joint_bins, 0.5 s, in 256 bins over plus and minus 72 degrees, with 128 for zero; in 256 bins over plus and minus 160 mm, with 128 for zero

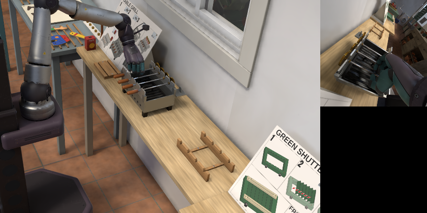R joints -52 30 -49 93 -16 68 107, 526 10 116, 10 0 -100, -4 -100 0, 6, tips 18 32 106, 18 62 108, 6 44 73, -10 41 64, -22 39 58. Torso joints 513. Base. Camera -275 -1458 1171, 43 68 -59, 87 -48 8

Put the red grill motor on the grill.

127 125 127 123 126 135 125 18 128 128 128 128 128 128 128 128 128 128 128 130 128 128 128 128 128 128 128
